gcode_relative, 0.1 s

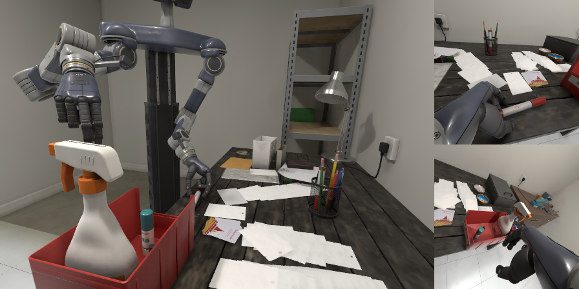R 551 -325 242, 0 0 -100, 100 1 0, 42, tips 15 19 125, 24 75 125, 6 75 125, -10 41 66, -22 39 59. L 459 -42 14, 51 -41 -75, -62 -78 0, 19, tips 16 -23 124, 15 -70 125, 6 -44 75, -10 -40 66, -21 -39 60. Camera 1085 -314 338, -85 47 -22, 48 88 2

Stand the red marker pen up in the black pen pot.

T1 G91 G1 X0.0 Y0.0 Z0.0 A0.0 B0.0 C0.0 S41.9
T2 G91 G1 X-1.6 Y2.0 Z0.2 A0.0 B0.3 C1.0 S19.0
